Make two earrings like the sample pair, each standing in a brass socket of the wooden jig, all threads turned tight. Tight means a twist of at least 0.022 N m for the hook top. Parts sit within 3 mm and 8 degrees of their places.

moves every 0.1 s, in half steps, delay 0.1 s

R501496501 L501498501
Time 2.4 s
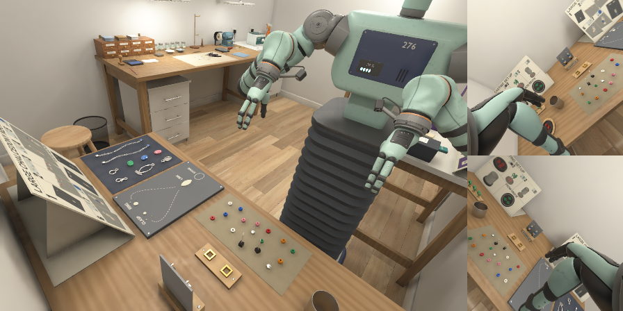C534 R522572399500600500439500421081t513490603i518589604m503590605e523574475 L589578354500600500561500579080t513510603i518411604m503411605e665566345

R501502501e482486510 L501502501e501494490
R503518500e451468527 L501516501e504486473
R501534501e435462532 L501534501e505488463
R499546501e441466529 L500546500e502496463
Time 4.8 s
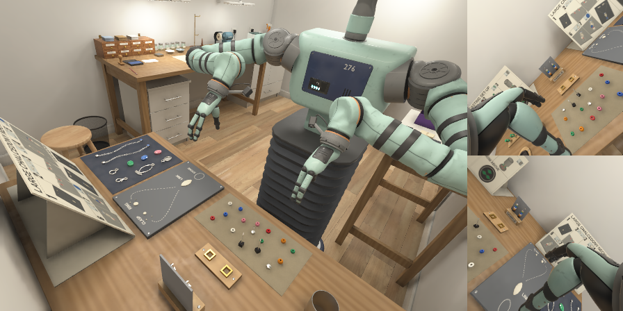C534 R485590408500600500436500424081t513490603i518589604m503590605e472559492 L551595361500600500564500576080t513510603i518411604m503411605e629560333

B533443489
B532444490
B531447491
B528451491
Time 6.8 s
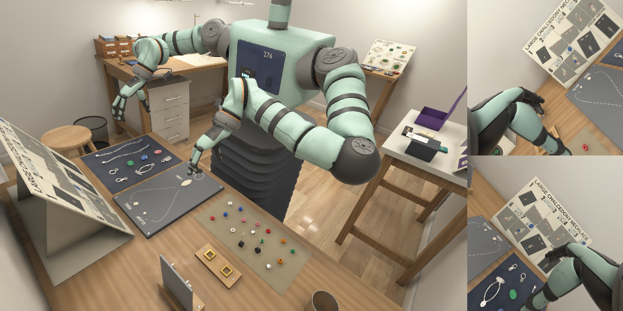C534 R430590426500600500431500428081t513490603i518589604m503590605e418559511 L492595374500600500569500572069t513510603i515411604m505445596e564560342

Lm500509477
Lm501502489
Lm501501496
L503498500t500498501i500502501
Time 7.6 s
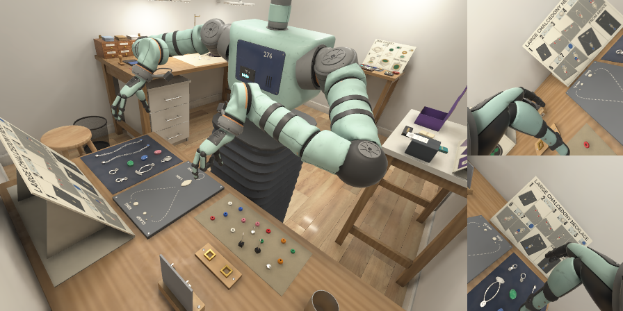C534 R429590426500600500431500427081t513490603i518589604m503590605e418559511 L496599371500600500568500573044t512502602i513425600m505463563e572562342

L559554451500496500500i500510491
L563558447t497502492i501510495
L563558447499498501500i501509499
L562556448499496501500t499501487i501505500
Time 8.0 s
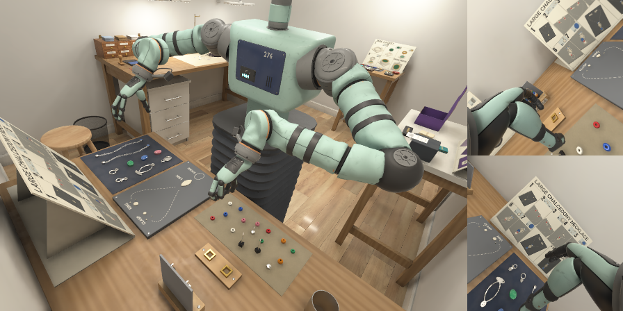C534 R430590426500600500431500427081t513490603i518589604m503590605e418559511 L509612359500600500567500574030t514493599i514437591m505463562e593564345

L559554451t499494492i500505500
L555552456500498500500t500489495i500503500
L538542470t501488497
L520532486t501493499
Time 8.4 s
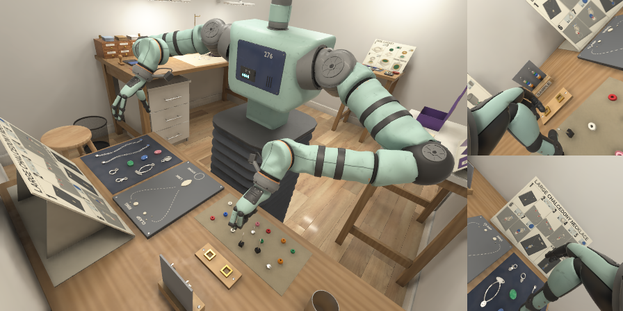C534 R430590426500600500431500428081t513490603i518589604m503590605e418559511 L520623350500600500566500575021t513487591i514442591m505463562e605561348

L507518496t500498500
Lt500499500
Lt500498500
Lt500498499i500503499
Lt500499500i500500501
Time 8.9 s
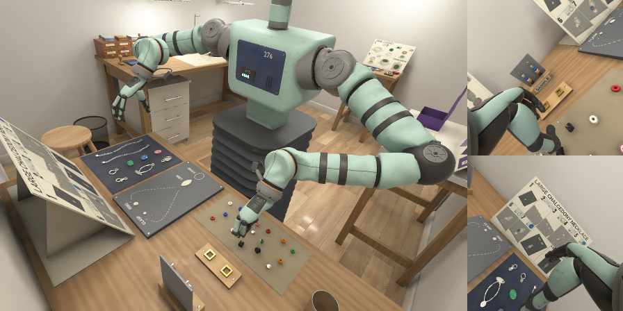C534 R430590426500600500431500428081t513490603i518589604m503590605e418559511 L521627349500600500566500575015t514481591i514442591m505463562e607562349

Lt500499500i500499500
L501496501i500499500
L501494501
L500494503
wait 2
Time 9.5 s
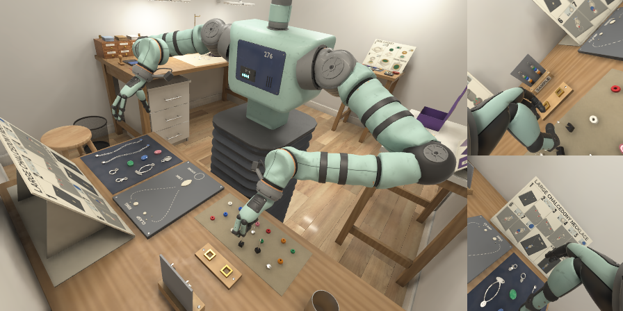C534 R430590426500600500431500428081t513490603i518589604m503590605e418559511 L521626349500600500566500575013t514479591i514442591m505463562e607562349

hold
L501506501500490500500
L501516501500482500500e486522503
L500532503500486500500e486528506
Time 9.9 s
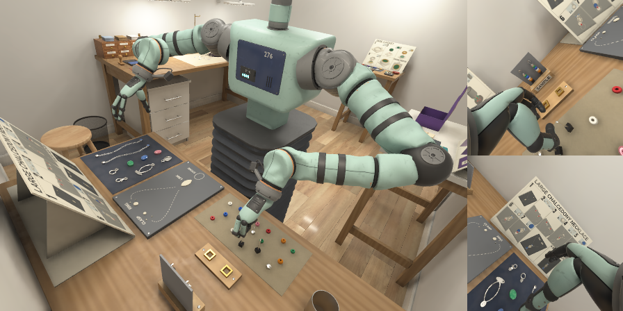C534 R430590426500600500431500428081t513490603i518589604m503590605e418559511 L521628349500600500560500580013t514479591i514442591m505463562e605564350

L500548503500492500500e490536510
L503554503e493536513
L501552501e493532513
L501540501e493524510
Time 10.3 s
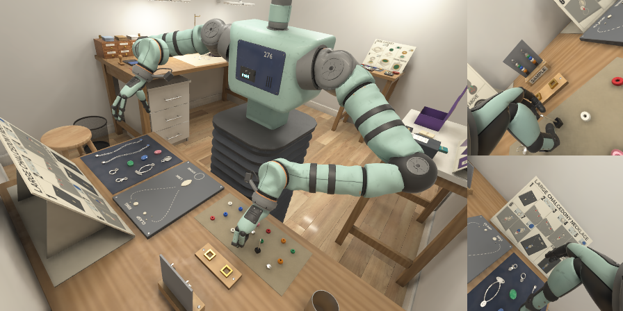C534 R430590426500600500431500428081t513490603i518589604m503590605e418559511 L521638349500600501557499582013t514479591i514442591m505463562e604570351

L501526501e496516507
L501512501e497508503
hold
hold
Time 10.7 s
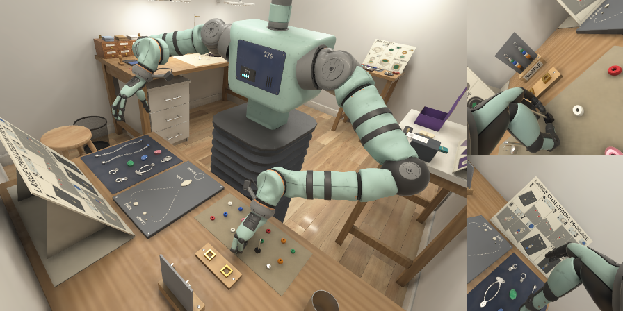C534 R430590426500600500431500428081t513490603i518589604m503590605e418559511 L521644349500600500557500582013t514479591i514442591m505463562e603574353

hold
Lt501495500i501505500
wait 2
Li500505500
Lt500499500i500505500
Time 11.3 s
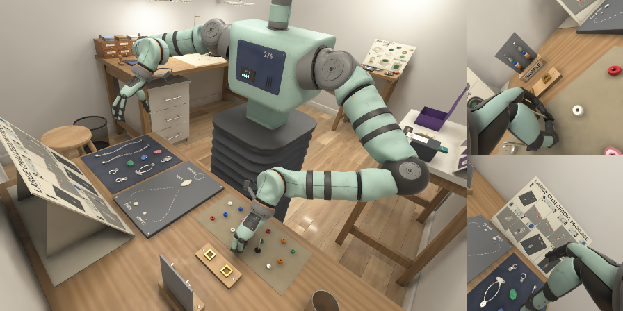C534 R430590426500600500431500428081t513490603i518589604m503590605e418559511 L521644349500600500557500582007t514475591i515447591m505463562e603574353

Lt500498500
Lt500498500i501505500
Lt500501500i500501500
Lt500499499i500502499m500500499
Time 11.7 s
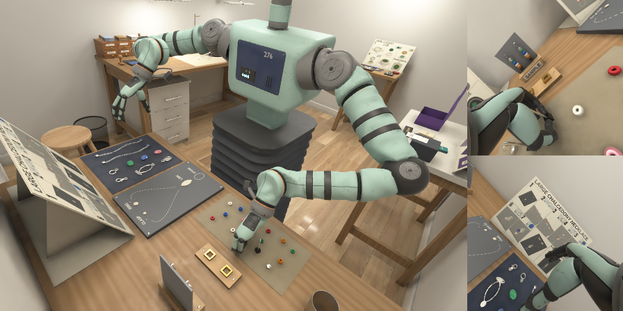C534 R430590426500600500431500428081t513490603i518589604m503590605e418559511 L521644349500600500557500582003t515473591i515451592m505463562e603574353

Lt500498498i500502498m500500497
L501490501t501496498i501503498
L501474501m500500497
L501450501m500500497
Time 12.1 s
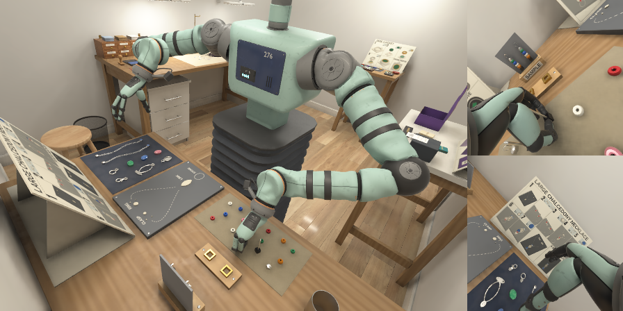C534 R430590426500600500431500428081t513490603i518589604m503590605e418559511 L521643349500600500557500582003t515473590i515452591m506463560e603573353

L501424501i500503499
L490432482499502499500m500500497
L474470447499506499500
L462502421500508500500e471482481
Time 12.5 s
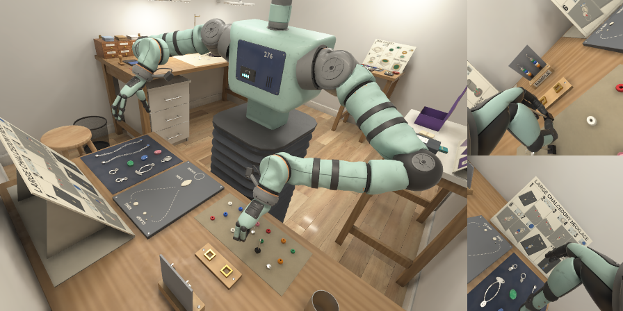C534 R430590426500600500431500428081t513490603i518589604m503590605e418559511 L520631347500600500558500581002t515473590i515452591m506463557e604567350

L461516414500508500500
L470522431499506501500
L481522459499504501500
L493514482
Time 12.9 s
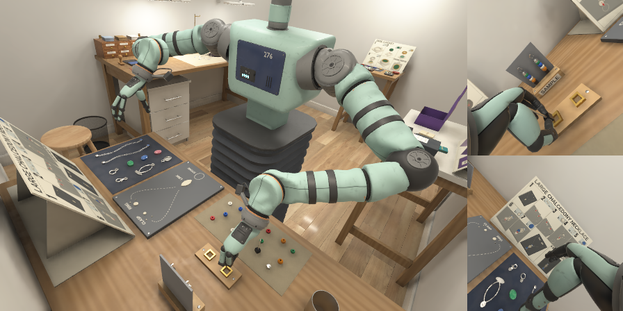C534 R429590425500600500431500428081t513490603i518589604m503590605e418559511 L512634331501600500562499578002t515473590i515452591m506463556e598565347

hold
L501500501
hold
hold
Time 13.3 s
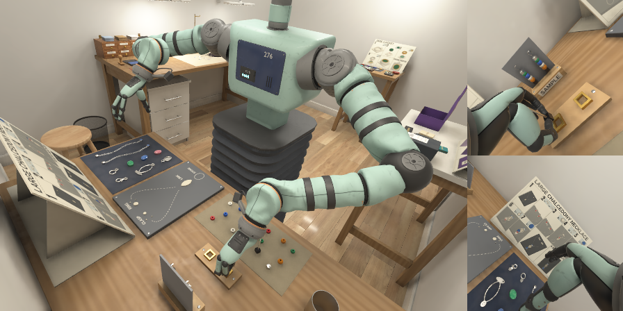C534 R430590426500600500431500428081t513490603i518589604m503590605e418559511 L511636328500600500563500578002t515473590i515452591m506463556e596567347

L501506501
L500516503
L500516503
L503514503
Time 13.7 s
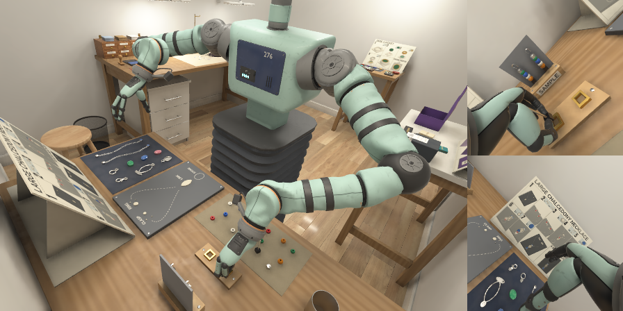C534 R430590426500600500431500428081t513490603i518589604m503590605e418559511 L511639328500600500563500578002t515473590i515452591m506463556e596569348

L503510503
L501508501
hold
Lt500498500
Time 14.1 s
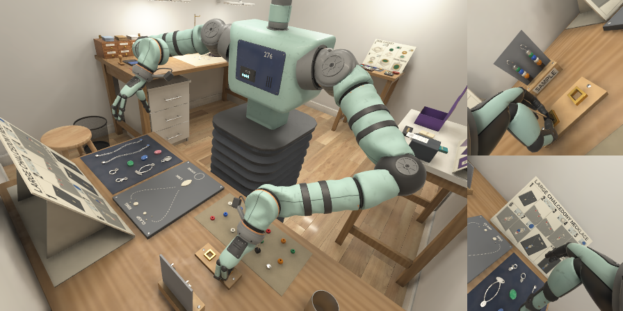C534 R430590426500600500431500428081t513490603i518589604m503590605e418559511 L511641328500600500563500578002t515473590i515452591m506463556e595570348

hold
hold
L501500501500502500500t500498499i500502499
Lt500500499i500500501
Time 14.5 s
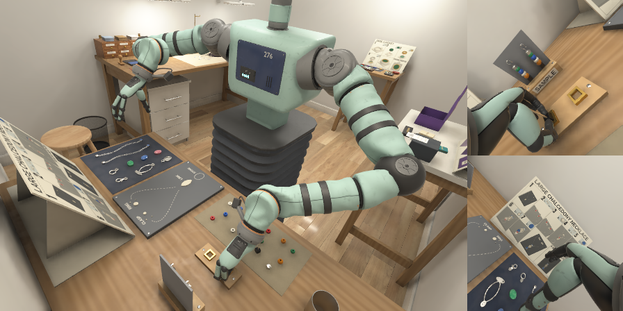C534 R430590426500600500431500428081t513490603i518589604m503590605e418559511 L511641328500600500563500578003t515474590i515452591m506463556e595570348

L501498501t500501500i500499500
Lt500502500i500498500
Lt500503500i500497500
L501494501t500503500i499496500
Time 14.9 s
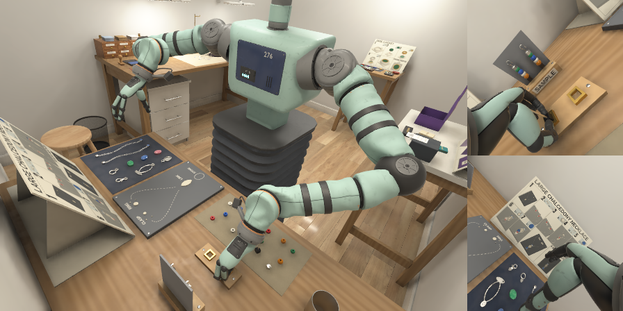C534 R430590426500600500431500428081t513490603i518589604m503590605e418559511 L511641328500600500564500577004t515475590i516452591m506463556e596570348

L501480501t499506500i498490500m500500503
L503462503500498500500t500503500i499492500m500500504
L507438507m500500505
L519422515500504500500m500500504
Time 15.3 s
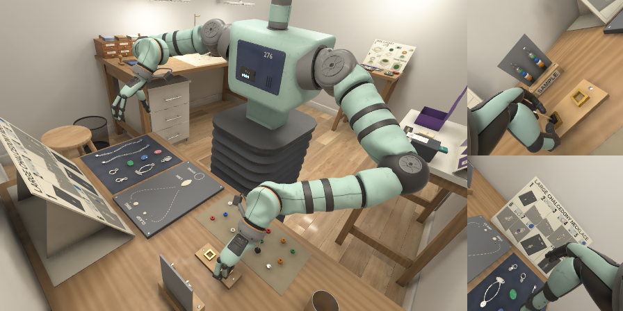C534 R430590426500600500431500428081t513490603i518589604m503590605e418559511 L511636329500600500563500578014t514480590i514443591m506463559e598565347

L544442538500526500500t500499501e552436498
L569474556500548500500e571430510
L580492564501552501500e572434520
L576500563503546500500m500500501
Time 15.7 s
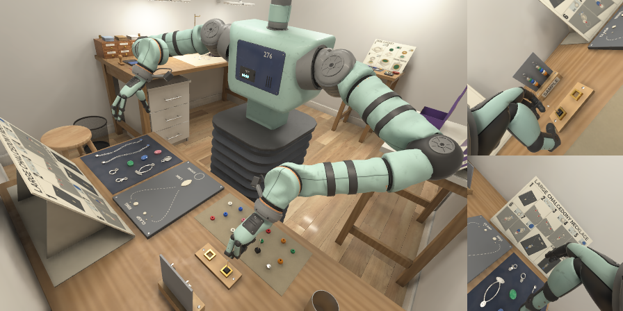C534 R430590426500600500431500428081t513490603i518589604m503590605e418558511 L522626337500600499579501561014t515479591i514442591m506463562e612551349

L550510543501532499500
L524516521501518499500
L509510508
hold
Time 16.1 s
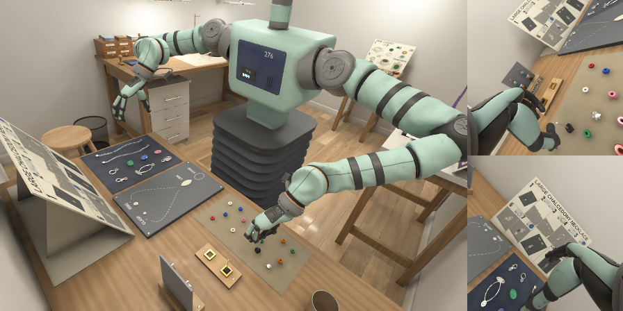C534 R430590426500600500431500428081t513490603i518589604m503590605e418559511 L531628345500600499590500544013t515479591i514442591m506463562e616548351

L503498503
hold
hold
hold
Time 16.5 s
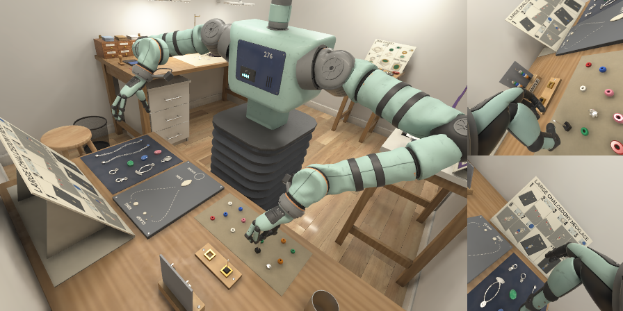C534 R430590426500600500431500428081t513490603i518589604m503590605e418559511 L532629345500600500590500544013t515479591i514442591m506463563e617547351

L500516503500498500500
L500534503500496500500
L501548501
L501554501
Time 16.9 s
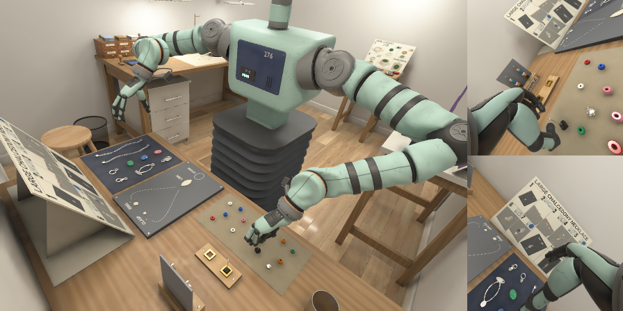C534 R430590426500600500431500428081t513490603i518589604m503590605e418559511 L532633345500600500589500545013t515479591i514442591m506463563e616551351

L500544503
L500530503
L501514501
hold
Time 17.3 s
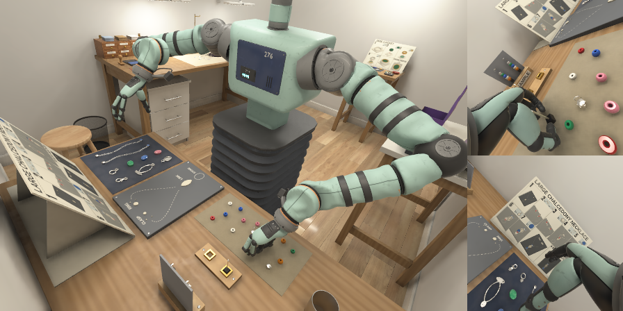C534 R430590426500600500431500428081t513490603i518589604m503590605e418559511 L532643345500600500589500545013t515479591i514442591m506463563e615559353

hold
hold
Lt500495500i500504501
hold
Li500505500
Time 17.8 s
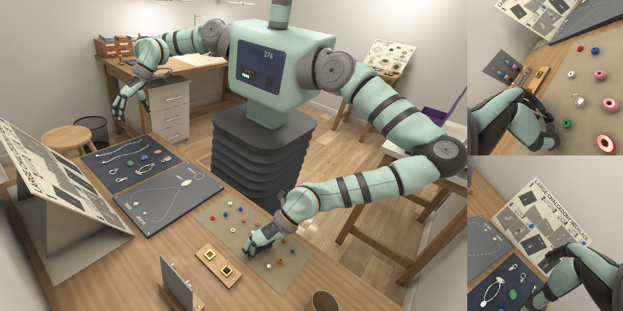C534 R430590426500600500431500428081t513490603i518589604m503590605e418559511 L532644345500600500589500545009t515476591i514444592m506463563e615560353

Li501505500
Li501505500
Lt500499499i501505500
Lt500498500i500505500
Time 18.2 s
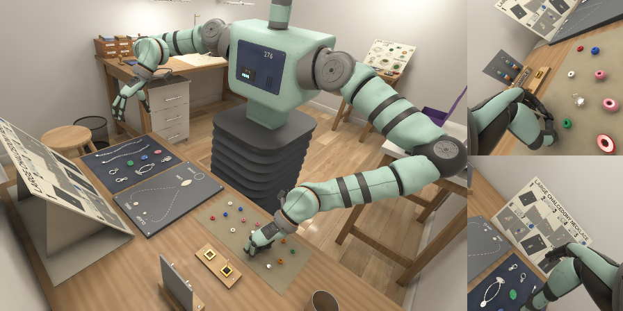C534 R430590426500600500431500428081t513490603i518589604m503590605e418559511 L532644345500600500589500545005t515474591i515449592m506463563e615560353

Lt500497500i500505500
Lt500501499i500501499
Lt500498498i500502498m500500498
L501488501m500500497
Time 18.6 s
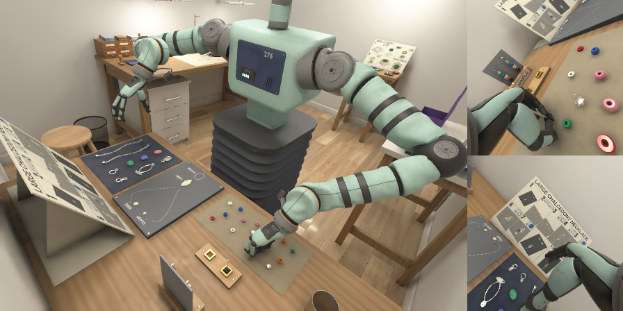C534 R430590426500600500431500428081t513490603i518589604m503590605e418559511 L532644345500600500589500545003t515474591i515452592m506463563e615560353

L500468503t501496499i501503499
L483448497500494500500m500500497
L450434491500482500500t500497499m500500497
L422434485500470500500i500504499
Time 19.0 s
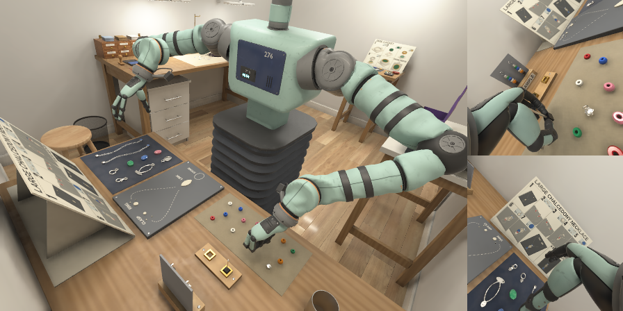C534 R430590426500600500431500428081t513490603i518589604m503590605e418559511 L529636344500600500587500549002t515473590i516452592m506463559e615556352

L405448480500462500500m500500498e423534473
L398474479499460501500e405552477
L404508481499464501500
L428532488500474500500
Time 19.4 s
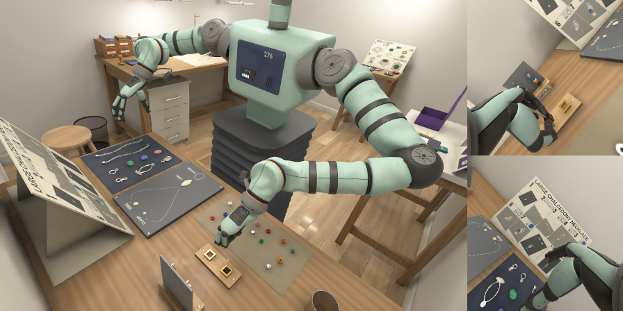C534 R429590426500600500431500428081t513490603i518589604m503590605e418559511 L505629339500600501568500573002t514473590i515453592m506463557e594567346

L463542495497486500500
L489534500497494500500
L499516501
hold
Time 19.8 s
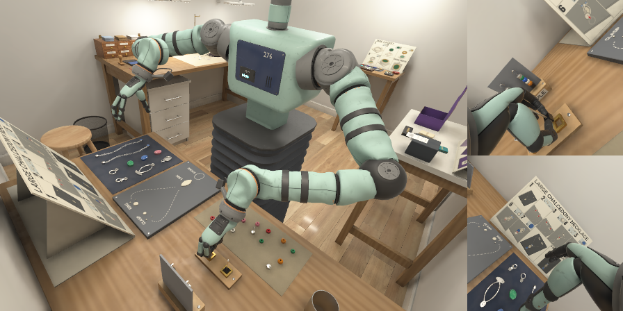C534 R430590426500600500431500428081t513490603i518589604m503590605e418559511 L500636338500600500563500577002t514473590i515453592m506463556e587573348

hold
L501498501
L501504501
L501512501500498500500
L501516501500496500500
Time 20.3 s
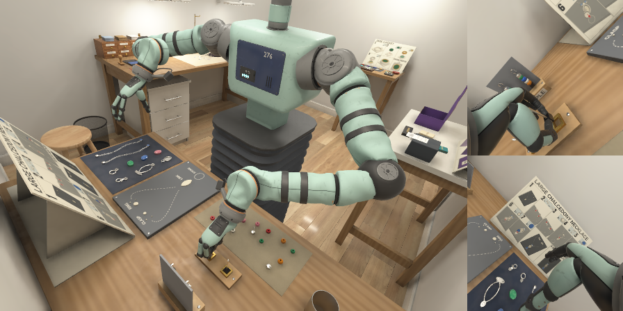C534 R429590426500600500431500428081t513490603i518589604m503590605e418559511 L500637338500600500563500578002t514473590i515453592m506463556e587575349

L501514501
L500512503
L501510501
L501506501
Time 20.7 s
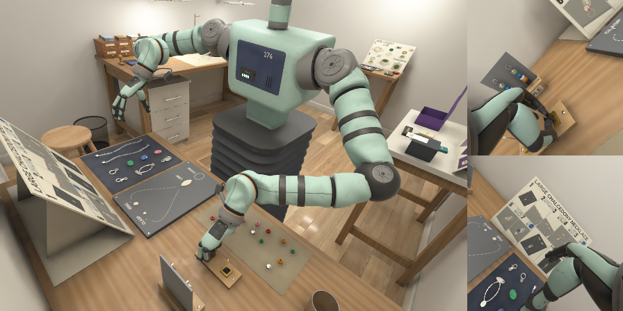C534 R430590426500600500431500428081t513490603i518589604m503590605e418559511 L500640338500600500562500579002t514473590i515453592m506463556e586576349

hold
hold
L503500503500498500500t500498500i500502499
Lt500501500i500501500
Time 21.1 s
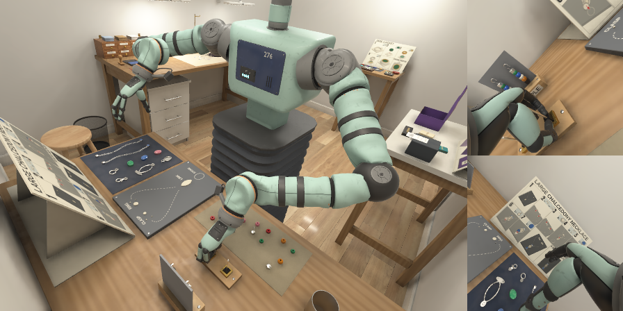C534 R430590426500600500431500428081t513490603i518589604m503590605e418559511 L500641338500600500562500579002t514474590i515453592m506463556e586577350

L501500501500498500500i500499500
Lt500502500i500498500
L503498503t500502499i500497500
L501494501t500503500i500496501
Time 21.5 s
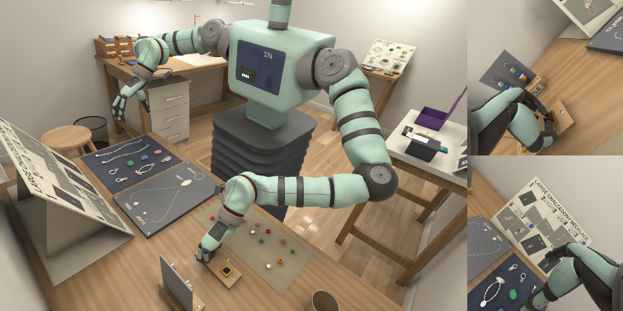C534 R430590426500600500431500428081t513490603i518589604m503590605e418559511 L500641338500600500561500579004t514475590i516453591m506463556e586577350

L501478501500502500500t499507500i498489500m500500502
L504456501t500504500m500500504
L521432501t500501500i499494500m500500505e522458483
L544420501500498500500e542444483
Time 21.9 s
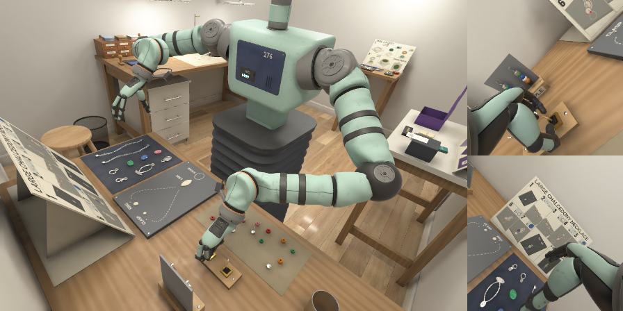C534 R429590426500600500431500428081t513490603i518589604m503590605e418559511 L500637339500600500561500579014t514481590i514443591m506463558e587575349

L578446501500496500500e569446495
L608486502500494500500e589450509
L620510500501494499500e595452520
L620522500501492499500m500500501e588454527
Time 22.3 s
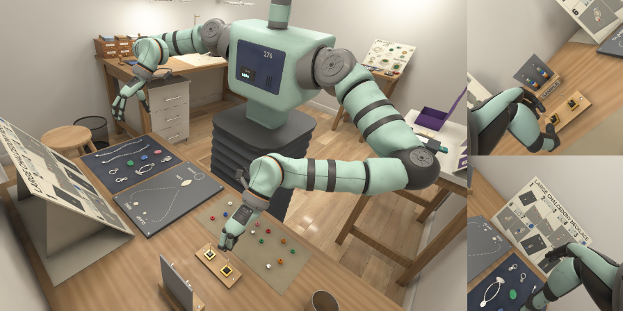C534 R430590426500600500431500427081t513490603i518589604m503590605e418559511 L516626339500600499559501581014t514479590i514442592m506463562e602563348

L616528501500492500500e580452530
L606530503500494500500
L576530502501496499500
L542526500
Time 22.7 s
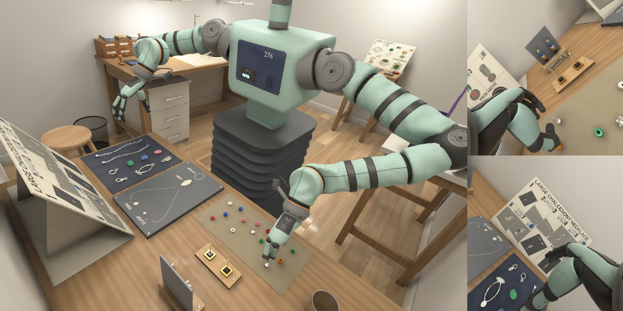C534 R430590426500600500431500427081t513490603i518589604m503590605e418559511 L543633339499600500555501584014t514479590i514442592m506463562e621552355

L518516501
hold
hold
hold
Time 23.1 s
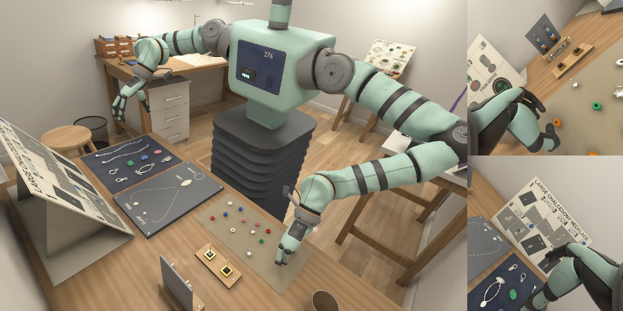C534 R430590426500600500431500428081t513490603i518589604m503590605e418559511 L547637338500600500554500584014t514479590i514442592m506463562e622552356

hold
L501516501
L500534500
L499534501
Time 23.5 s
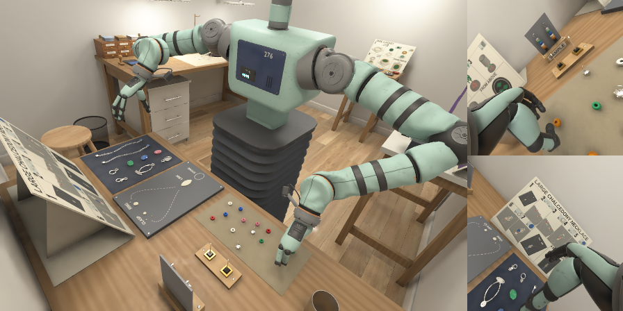C534 R430590426500600500431500428081t513490603i518589604m503590605e418559511 L547640338500600500554500584014t514479590i514442592m506463562e622556356

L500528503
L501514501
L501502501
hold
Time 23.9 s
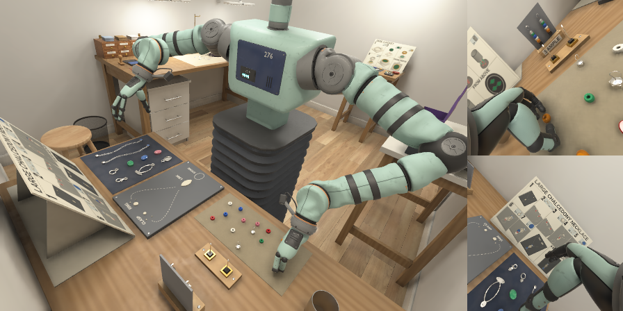C534 R430590426500600500431500428081t513490603i518589604m503590605e418559511 L546645338500600500554500584014t514479590i514442592m506463562e621559357

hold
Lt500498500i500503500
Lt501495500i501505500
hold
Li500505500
